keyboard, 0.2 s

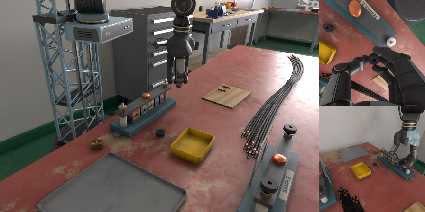R 82 342 869, 0 100 1, -4 -1 100, 26, tips 0 -20 174, 30 10 174, 0 30 179, -30 13 175. Camera 477, 1 47 88, 100 -3 0

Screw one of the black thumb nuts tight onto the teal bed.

> a18 r14 w34 q21 x15 thumb 0 -2 0 index 0 1 0 middle 0 4 1 ring 0 1 0
